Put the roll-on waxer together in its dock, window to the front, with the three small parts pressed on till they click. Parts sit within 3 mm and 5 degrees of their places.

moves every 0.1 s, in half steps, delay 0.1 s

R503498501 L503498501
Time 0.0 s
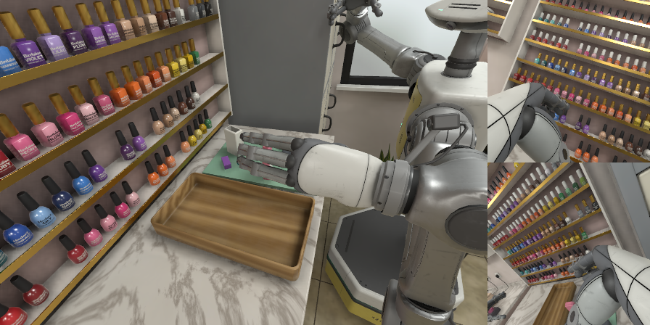C537 R581521455471540413405501532104t509490633i525612635m507613635r489613631e624549562 L514552334456536582586544527104t509510633i525388635m507387635r489387631e576633303

B496500500
B485501500
R508498498 B471503500
B458504500
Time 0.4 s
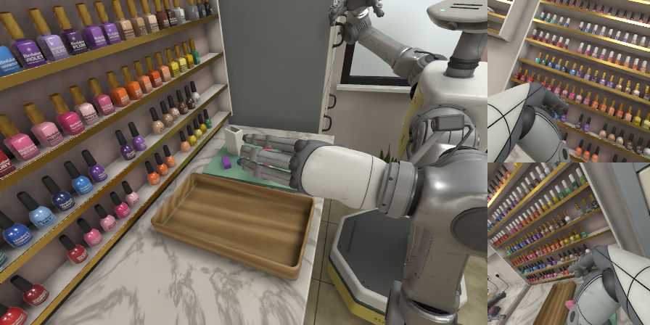C537 R585521453471540413405501532104t509490633i525612635m507613635r489613631e629548559 L518553331456537582586543527104t509510633i525388635m507387635r489387631e581633299

B448505500
B441506499
B440506499
B442505500
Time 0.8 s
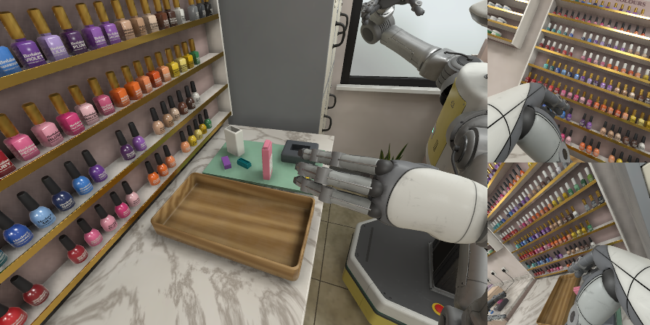C537 R603521440471540413405501532104t509490633i525612635m507613635r489613631e643548549 L537552319456536582586543527104t509510633i525388635m507387635r489387631e595633289

B448505500
B458504500
B471503500
B485501500
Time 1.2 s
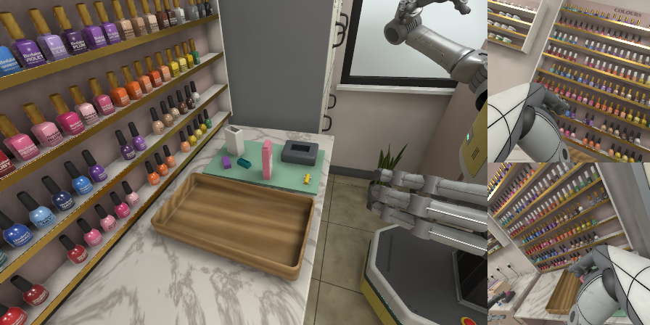C537 R622520427471540413405500532104t509490633i525612635m507613635r489613631e664549535 L555552306456536582586544527104t509510633i525388635m507387635r489387631e616633275

hold
hold
hold
hold
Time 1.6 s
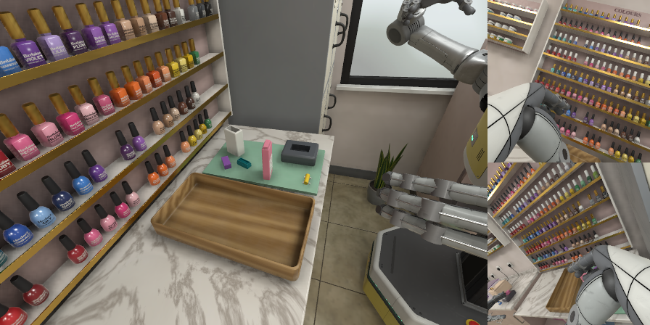C537 R621521428471540413405501532104t509490633i525612635m507613635r489613631e665549535 L554552307456537582586543527104t509510633i525388635m507387635r489387631e616633275

hold
hold
hold
hold
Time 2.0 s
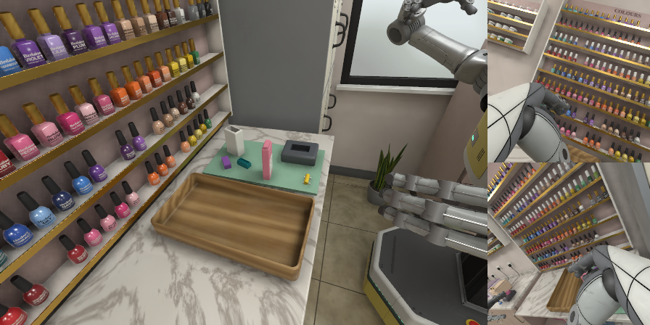C537 R622521427471540413405501532104t509490633i525612635m507613635r489613631e665548534 L555552306456537582586543527104t509510633i525388635m507387635r489387631e616633275

Li499500500m500503500
Li497500500m499521497r499514501
Li494500500m499551481r499542493
Li493500500m500558455r500564464
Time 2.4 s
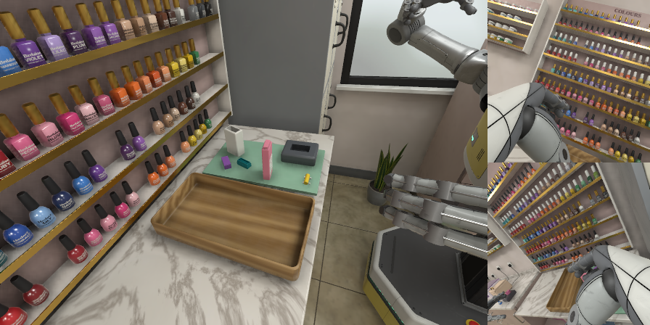C537 R622521427471540413405501532104t509490633i525612635m507613635r489613631e665548534 L555552306456537582586543527093t509510633i522388635m506414630r488406631e616633275

Lm501539452r501550446
Lm501513467r502524455
Lm501501489
Lm500500496r501501493
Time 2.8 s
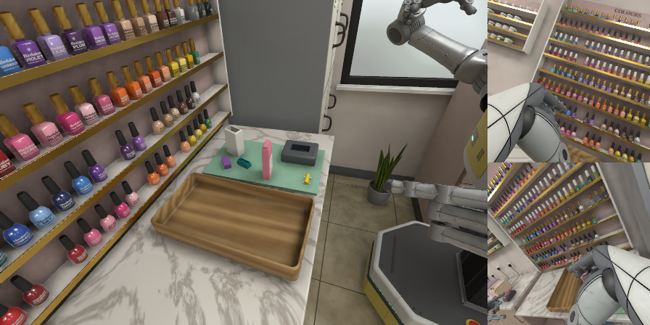C537 R622521427471540413405501532104t509490633i525612635m507613635r489613631e665548534 L555552306456537582586543527073t509510633i517389635m506453582r489457578e616633275

Lr500499495
Lr500499496e512498492
Le531494481
Le542492476
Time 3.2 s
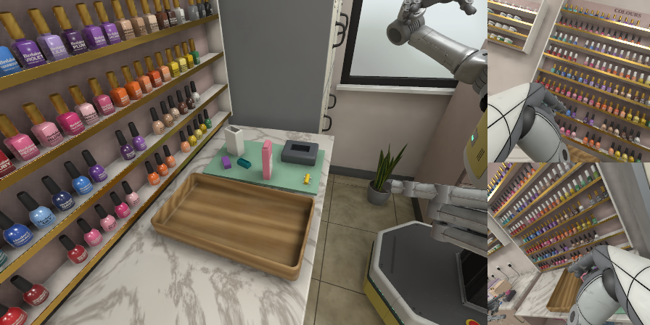C537 R622521427471540413405501532104t509490633i525612635m507613635r489613631e665548534 L555552306456537582586543527073t509510633i517389635m506453580r489456572e619632273

L502498504t500496501i499502501e538492477
L494502514498500501500t501493501i499506501e519494489
L482508533496502500500t502490501i500509501
L465514561493504499500t502490500i500510500
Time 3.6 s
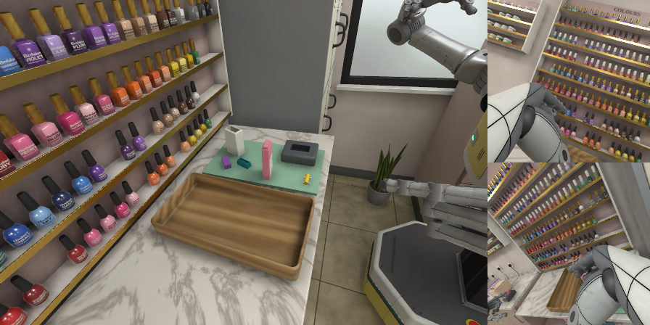C537 R622521427471540413405501532104t509490633i525612635m507613635r489613631e665548535 L553553309456538582586544526062t510503634i516396636m506453580r489456572e624631270

L451520583488506497500
L446522595483508497500t500485501i500516501m500500498r500500498
L446522595481510498500t500501500i500499500m500501500r500500499
L446522595481512498500t500500499i500499499
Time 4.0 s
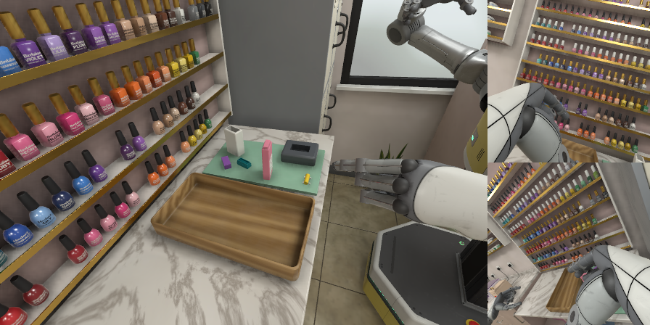C537 R622521427471540413405501532104t509490633i525612635m507613635r489613631e665548535 L541559328462548579589544515044t512491635i516409637m506453579r489456570e617626271

L445522593480512496500t500484498i501515498m500500499r500500499
L445522593479514497500t503458493i504541493m500500497r500500497
L445522593479516497500t499502500i500497500m500500501r500500501e440448513
L443522594478516495500t497518501i498480501m500500502e430448525
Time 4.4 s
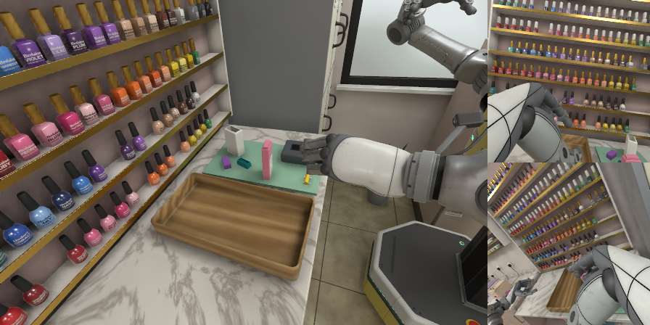C537 R622521427471540413405501532104t509490633i525612635m507613635r489613631e665548534 L529565347473561574591542499010t516468632i519431634m507453578r489456569e606615272

L445520593478516495500t496526502i498474502
L445520593480518494500
L445520593480520494500i500497500
L444520591480520494500
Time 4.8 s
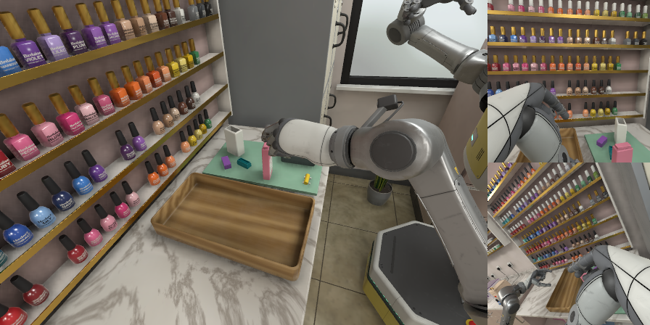C537 R622521427471540413405501532104t509490633i525612635m507613635r489613631e665548534 L517571367486574566591535479049t511494634i516405636m506453580r489456571e592600277

L446520590481520493500e429446556
L444522591483520493500e420468578
L442522592483520493500e417484595
L443522594483520493500
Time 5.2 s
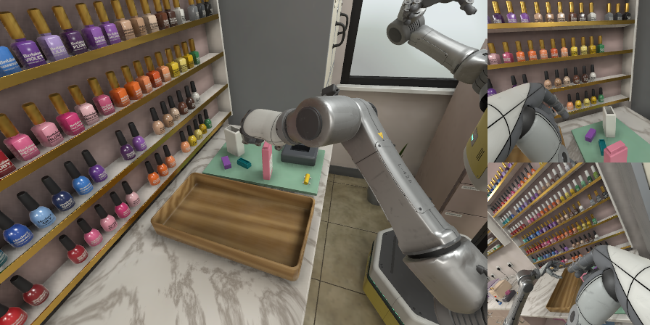C537 R622521427471540413405501532104t509490633i525612635m507613635r489613631e665548534 L505577386501582557589525461049t511494634i516404636m506453580r489456571e576591292

L446522595485520492500
L445522598487520491500
L445524598487520491500
L445526598488520493500
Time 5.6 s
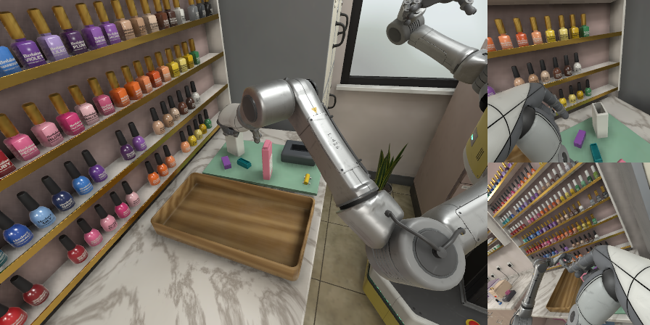C537 R622521427471540413405501532104t509490633i525612635m507613635r489613631e665548534 L493583405516587546583514446049t511494634i516404636m506453580r489456571e562589317

L446526599489518492500
L446526599489516492500
L448526596492514493500
L459524582494512496500
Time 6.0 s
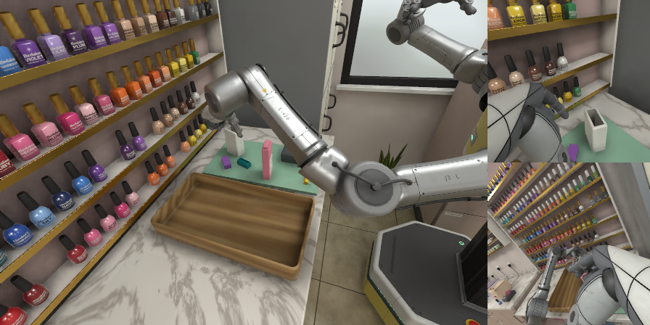C537 R622521427471540413405501532104t509490633i525612635m507613635r489613631e665548534 L482588422527588538576504435049t511494634i516404636m506453580r489456571e556583339

L469520566495508498500
L480520552495506498500
L496518538497504499500e524428610
L505510520e521450567
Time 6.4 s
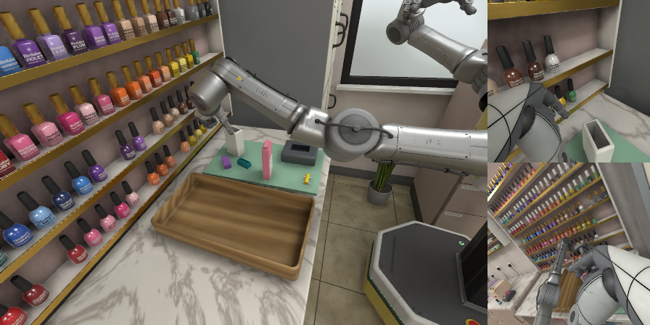C537 R622521428471540413405501532104t509490633i525612635m507613635r489613631e665548534 L476594436533588533571499430049t511494634i516404636m506453580r489456571e558566373

L504500503e513478532
Le506496513
hold
hold
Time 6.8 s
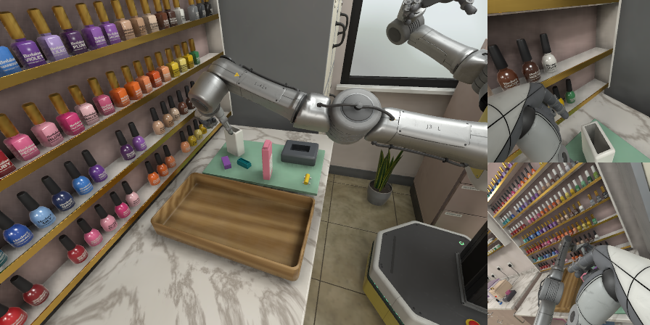C537 R622521427471540413405501532104t509490633i525612635m507613635r489613631e665548534 L475594436532589533572500430049t511494634i516404636m506453580r489456571e559563377

R514506506 Lt500501500i500498500
R523512511
R520510510
hold
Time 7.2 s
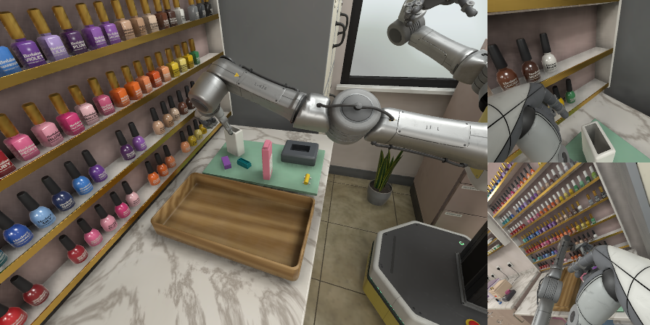C537 R625523429471540413405501532104t509490633i525612635m507613635r489613631e667549536 L475594437532589533572500430051t511495634i516402636m506453580r489456571e559563377

hold
hold
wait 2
R504498498
R504496498
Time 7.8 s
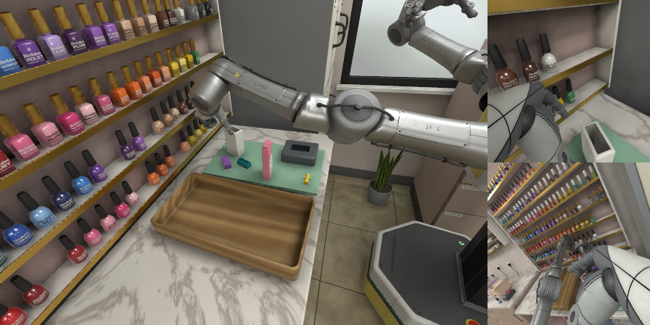C537 R625523429471540413405501532104t509490633i525612635m507613635r489613631e668550536 L475594437532589533572500430051t511495634i516402636m506453580r489456571e559563377

hold
R504498498
hold
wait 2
L510494497499504503500
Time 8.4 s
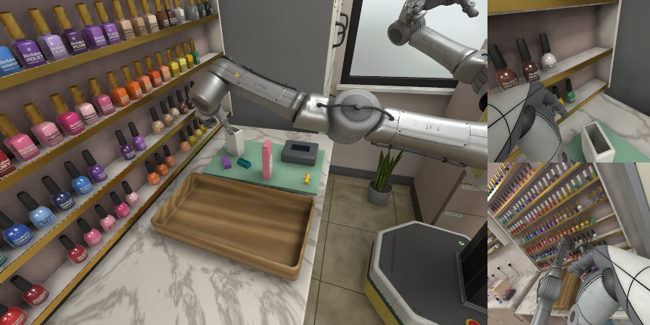C537 R625522429471540413405501532104t509490633i525612635m507613635r489613631e668549536 L475594437532589533572500430051t511495634i516402636m506453580r489456571e559563377

L514484498501514511500
L521466499501528521500
L532450498501544535500e488498461
L544438494500560547500e490492447
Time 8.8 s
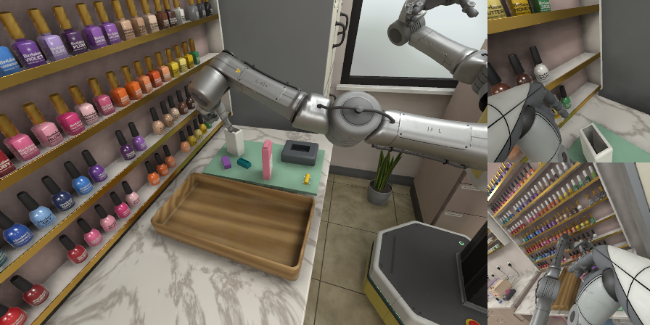C537 R625522429471540413405501532104t509490633i525612635m507613635r489613631e668549536 L478588437524593527556510418051t511495634i516402636m506453580r489456571e558563371

L557432490500572555500e488492443
L568430485500580560500e492490442
L576436483499586563500e499490443
L582446481499586563500e499490443
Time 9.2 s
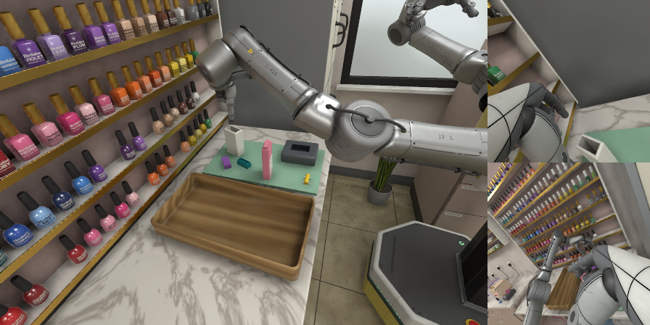C537 R625522429471540413405501532104t509490633i525612635m507613635r489613631e668549536 L489575434494598520496520402051t511495634i516402636m506453580r489456571e556562356

L584458480499582558500e501492446
L578470478497574550500e504492454
L570478480498564541500e504494462
L555488485498546528500e503496474
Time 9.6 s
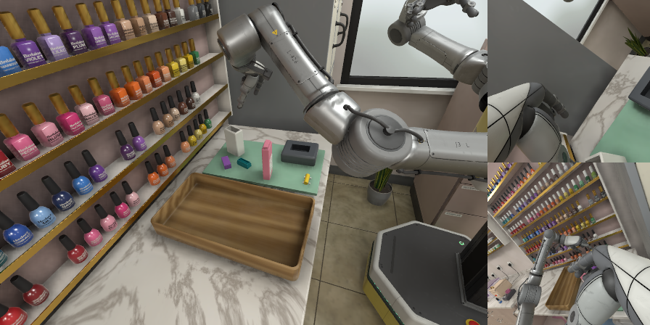C537 R625522429471540413405501532104t509490633i525612635m507613635r489613631e668549536 L504568431469591528441505420051t511495634i516402636m506453580r489456571e557561344

L533494491499528516500e501494488
L513496496e499500503
L504498500500504500500e497500512
hold
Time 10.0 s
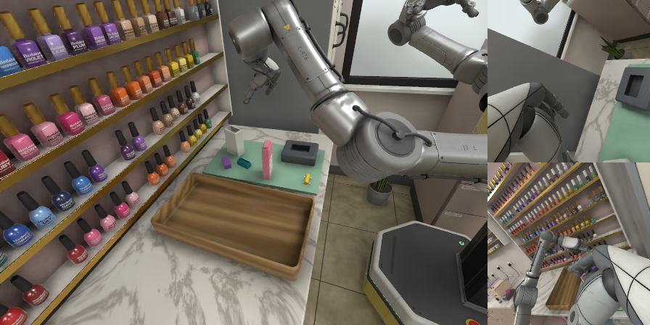C537 R625522429471540413405501532104t509490633i525612635m507613635r489613631e668549536 L508567430466589532431500428051t511495634i516402636m506453580r489456571e557560341

hold
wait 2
L504496500
L506496499
L505496497
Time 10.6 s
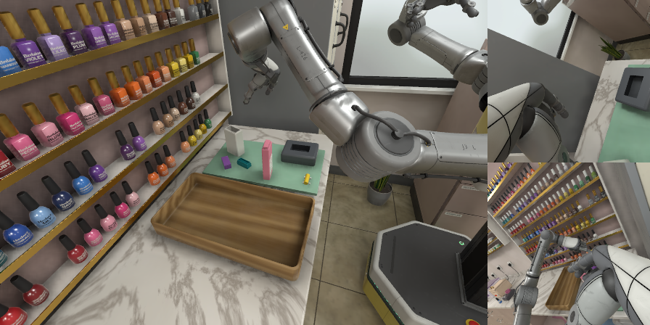C537 R625522429471540413405501532104t509490633i525612635m507613635r489613631e668549536 L509567430467589532431500428051t511495634i516402636m506453580r489456571e557560341

hold
hold
hold
L496506506501494497500t500499500i500502500
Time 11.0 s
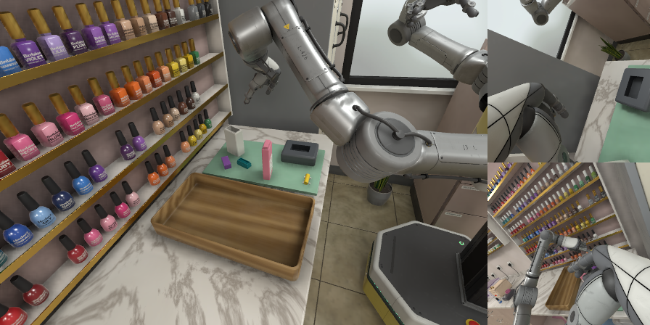C537 R625522429471540413405501532104t509490633i525612635m507613635r489613631e668549536 L509567429467589532431500428051t511495634i516402636m506453580r489456571e557560341

L490514511503486496500t500489500i500511500m500500499r500500499
L483522519503468492500t500501500i500500499m501500500r500500501
L478528524504452489500t500495500i500506500m500500499r499500500
L476528525506444490500t499504500i500495500m500500501r500500501
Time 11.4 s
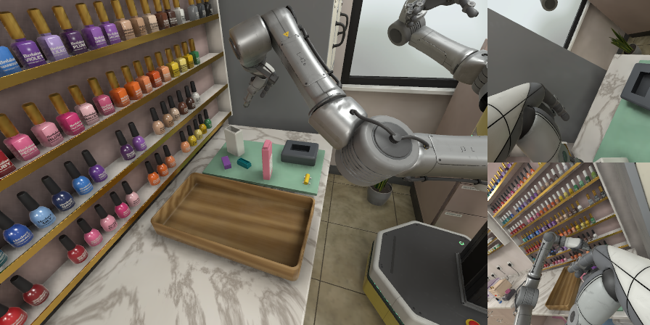C537 R625522429471540413405501532104t509490633i525612635m507613635r489613631e668549536 L505571432466590527444504417045t512491634i516407635m507453580r489456571e557562341

L478526524509442491500
L482522522509442491500i500496500e501508484
L483522519508442494500
L484522519509440496500
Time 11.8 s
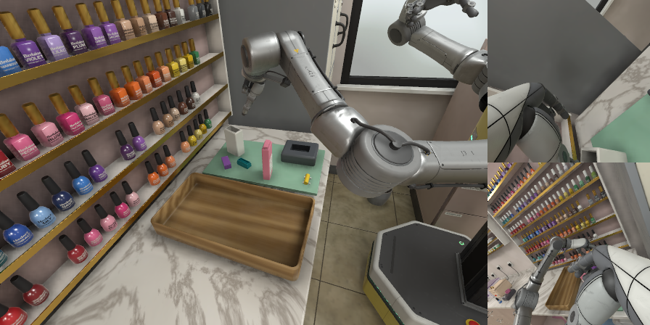C537 R625522429471540413405501532104t509490633i525612635m507613635r489613631e668549536 L500577437463592515488512401048t511493634i516404636m507453581r489456572e557565337

L484522519510440497500
L483522519511440499500
L483524519510442502500
L481526520511442504500
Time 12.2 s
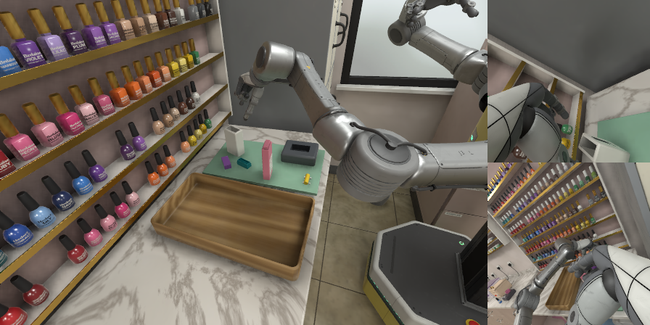C537 R625522429471540413405501532104t509490633i525612635m507613635r489613631e668549536 L495583441461592504531518407048t511493634i516404636m507453581r489456572e556568338

L479528521512442506500
L481528520510448506500
L481528516508454507500
L486524509507466505500
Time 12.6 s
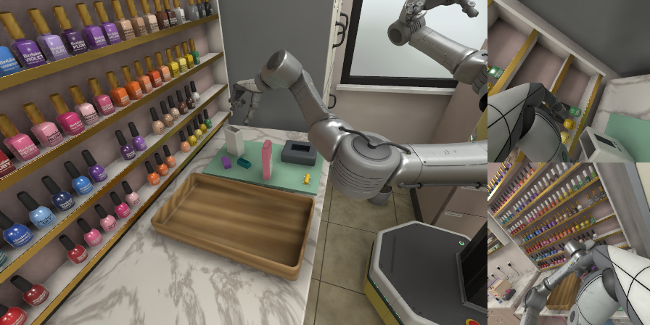C537 R625522429471540413405501532104t509490633i525612635m507613635r489613631e667549536 L491589445458591495563525426048t511493634i516404636m507453581r489456572e555573347

L491516504504480505500
L497506499
hold
L502498499500498500500
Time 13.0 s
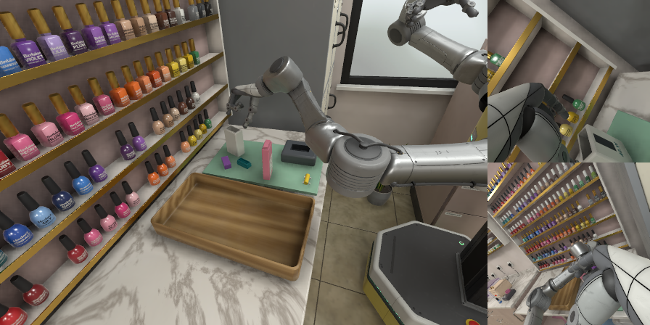C537 R625522429471540413405501532104t509490633i525612635m507613635r489613631e668549536 L489591445457590493569528433048t511493634i516404636m507453581r489456572e555576349

hold
hold
L500510500
L497524504
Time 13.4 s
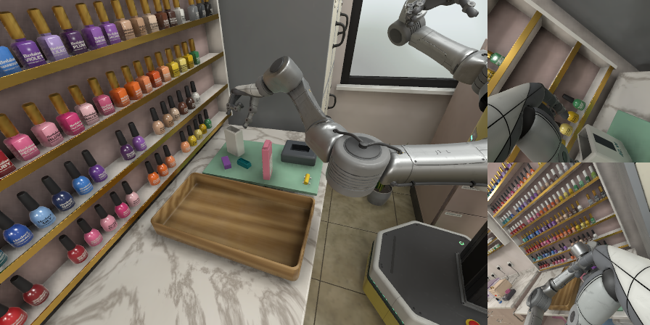C537 R625522429471540413405501532104t509490633i525612635m507613635r489613631e668549536 L489592445457590493569528433048t511493634i516404636m507453581r489456572e555576350

L493536503
L490542503
L490540503
L489532501500502500500t500502500i500501500e500514504
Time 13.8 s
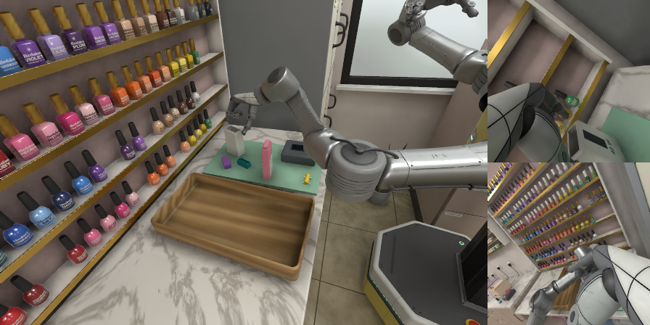C537 R625522429471540413405501532104t509490633i525612635m507613635r489613631e668549536 L487600446457590493569528433048t511493634i516404636m507453581r489456572e555580350

L493522499t500499500i500504500
L495512498
L499506498i500504500
Li500504500
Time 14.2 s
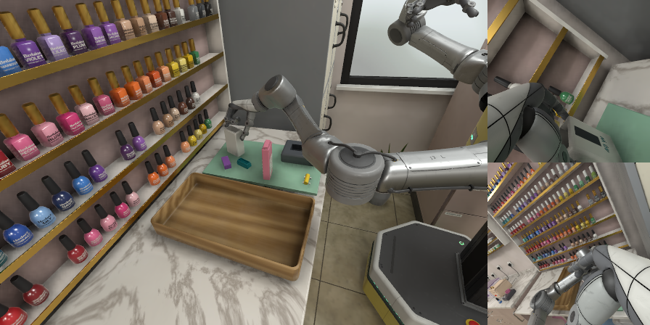C537 R625522429471540413405501532104t509490633i525612635m507613635r489613631e668549536 L485605446457590493569527433046t511493634i516408636m507453581r489456572e555582350

L502498499t500499500i500504500
Li500499500
L502498499
Li500498500
Lt500499500
